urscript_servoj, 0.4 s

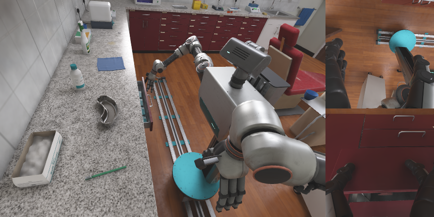R joints 58 101 -100 103 90 -24 -95, 375 -709 51, 41 4 -91, -9 100 0, 96, tips 0 -58 145, 23 103 129, 0 56 146, -23 103 129. L joints 13 127 10 110 -48 98 -68, 333 399 529, 0 0 -100, 0 -100 0, 126, tips 0 76 145, 23 -74 147, 0 -74 147, -23 -74 147. Torso joints 619. Base. Camera 568 558 979, -21 -70 -69, -97 20 10
servoj([1.0180, 1.7705, -1.7426, 1.7980, 1.5647, -0.4231, -1.6624]) # right
rq_move(61) # right
set_thumb([0.000, -0.058, 0.145]) # right
set_index([0.023, 0.103, 0.129]) # right
set_middle([0.000, 0.056, 0.146]) # right
set_ring([-0.023, 0.103, 0.129]) # right
servoj([0.2321, 2.2101, 0.1694, 1.9148, -0.8307, 1.7136, -1.1922]) # left
rq_move(0) # left
set_thumb([0.000, 0.076, 0.145]) # left
set_index([0.023, -0.074, 0.147]) # left
set_middle([0.000, -0.074, 0.147]) # left
set_ring([-0.023, -0.074, 0.147]) # left
set_torso([0.619])
set_base([0.000, 0.000, 0.0000])

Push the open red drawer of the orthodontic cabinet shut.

servoj([1.0261, 1.6116, -1.6947, 1.6501, 1.5588, -0.3380, -1.6185]) # right
set_thumb([0.000, -0.058, 0.146]) # right
set_middle([0.000, 0.055, 0.146]) # right
set_ring([-0.023, 0.103, 0.130]) # right
servoj([0.2329, 2.2087, 0.1684, 1.9147, -0.8316, 1.7136, -1.1925]) # left
set_base([0.000, 0.000, -0.0006])
